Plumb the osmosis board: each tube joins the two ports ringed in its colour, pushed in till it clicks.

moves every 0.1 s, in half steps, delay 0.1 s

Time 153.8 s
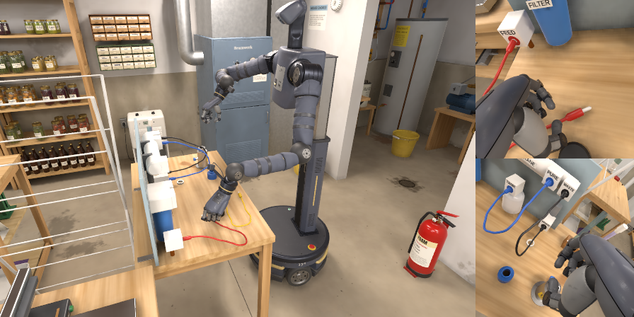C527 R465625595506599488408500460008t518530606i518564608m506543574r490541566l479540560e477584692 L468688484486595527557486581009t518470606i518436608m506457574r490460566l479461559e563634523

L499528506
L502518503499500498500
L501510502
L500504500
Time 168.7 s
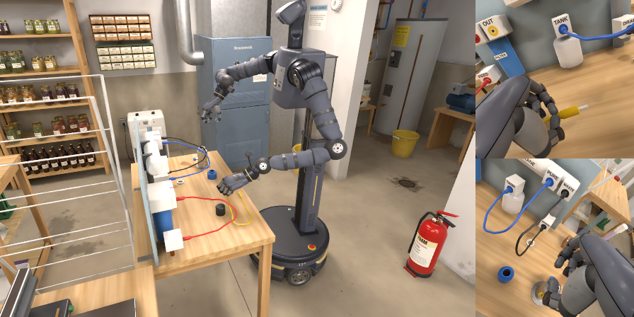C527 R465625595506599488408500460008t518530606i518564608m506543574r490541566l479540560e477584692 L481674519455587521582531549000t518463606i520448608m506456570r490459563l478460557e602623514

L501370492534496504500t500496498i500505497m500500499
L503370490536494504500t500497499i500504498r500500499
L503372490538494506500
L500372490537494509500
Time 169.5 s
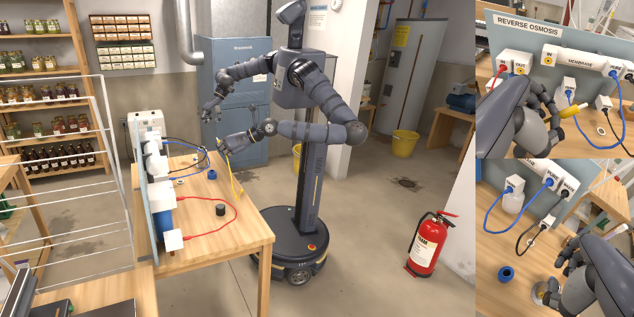C527 R465625595506599488408500460008t518530606i518564608m506543574r490541566l479540560e477584692 L481616515444561557574507566000t518463606i520448608m507456570r490459562l478460556e606596493

L495372481527492509500t500494497i501506496r499500500
L496372478525492509500t500496498i501505497
L496374478522490508500i500505497
L497378480516490508500e476476478
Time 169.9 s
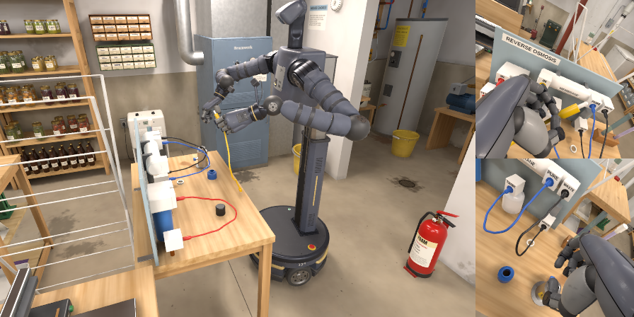C527 R465625595506599488408500460008t518530606i518564608m506543574r490541566l479540560e477584692 L480588511437545563570497572000t519463606i520448609m507456570r490459562l478460556e603592489

L501386482512490506500l501500501e474470477
L503414488508492504500e478474482
L505444493504494502500
L503472498
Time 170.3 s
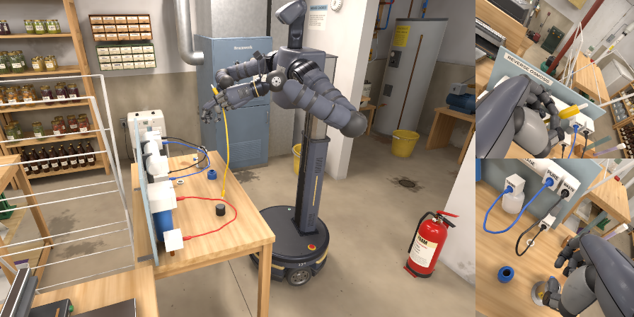C527 R465625595506599488408500460008t518530606i518564608m506543574r490541566l479540560e477585692 L480566508431537562565493576000t518463606i519448609m507456570r490459562l479460557e598587485

hold
hold
hold
Ll500500499
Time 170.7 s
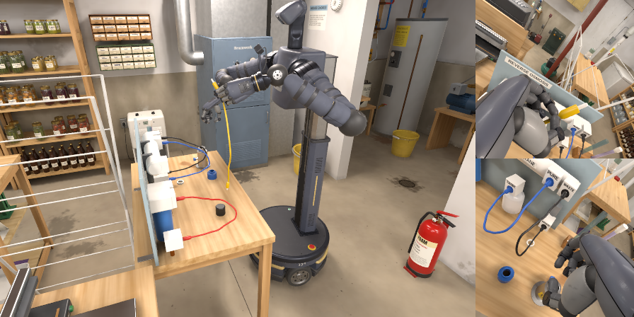C527 R465625595506599488408500460008t518530606i518564608m506543574r490541566l479540560e476584692 L480564508431537562564493576000t518463606i519448609m507456570r490459563l479460557e598587485

Lm500500499
L498502501r500500499
hold
L500500500
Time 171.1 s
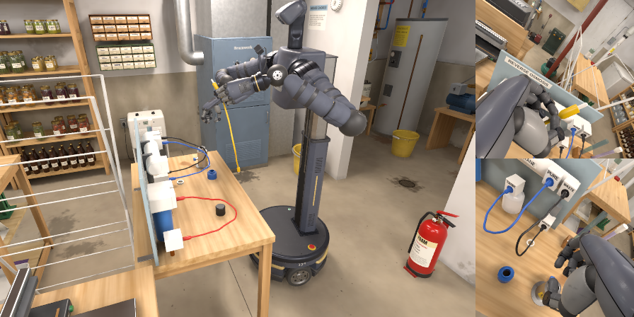C527 R465625595506599488408500460008t518530606i518564608m506543574r490541566l479540560e476584692 L480564508431537562564493576000t518463606i519448609m507456569r490459562l478460556e598586485

hold
hold
hold
hold
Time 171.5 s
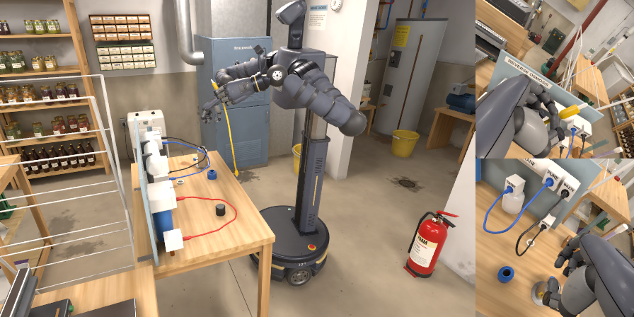C527 R465625595506599488408500460008t518530606i518564608m506543574r490541566l479540560e476584692 L480564508431537562564493576000t518463606i519448609m507456569r490459562l478460556e598587485

hold
hold
hold
hold
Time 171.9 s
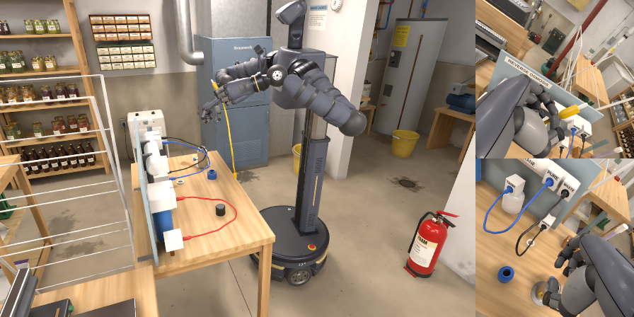C527 R465625595506599488408500460008t518530606i518564608m506543574r490541566l479540560e476584692 L480564508431537562564493576000t518463606i519448609m507456569r490459562l478460556e598587485

hold
hold
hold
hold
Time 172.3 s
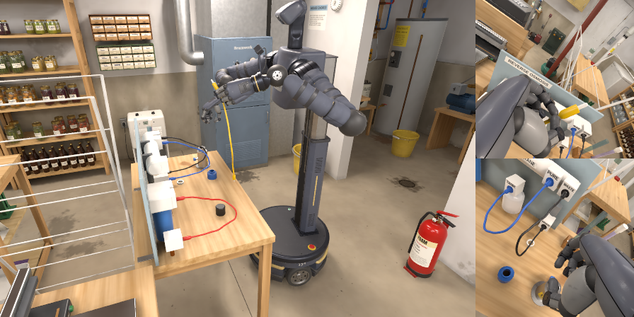C527 R465625595506599488408500460008t518530606i518564608m506543574r490541566l479540560e476584692 L480564508431537562564493576000t518463606i519448609m507456569r490459562l478460556e598587485

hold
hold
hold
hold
